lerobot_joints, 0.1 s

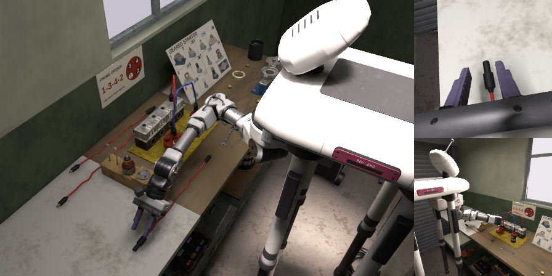R joints 41 75 -107 133 -117 43 7, 528 318 74, 0 71 -70, 100 -1 0, 38. Torso joints 668. Base. Camera 30 824 1145, 34 -65 -68, -87 -49 4
{"j1.pos": 41.2, "j2.pos": 74.8, "j3.pos": -107.1, "j4.pos": 132.8, "j5.pos": -117.4, "j6.pos": 43.2, "j7.pos": 6.7, "grip.pos": 35, "t1.pos": 668.5, "forward.pos": 0.0, "left.pos": 0.0, "turn_left.pos": 0.0}

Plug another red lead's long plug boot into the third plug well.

{"j1.pos": 42.2, "j2.pos": 73.0, "j3.pos": -110.2, "j4.pos": 131.3, "j5.pos": -119.9, "j6.pos": 41.5, "j7.pos": 5.1, "grip.pos": 28, "t1.pos": 668.4, "forward.pos": 0.0, "left.pos": 0.0, "turn_left.pos": 0.0}
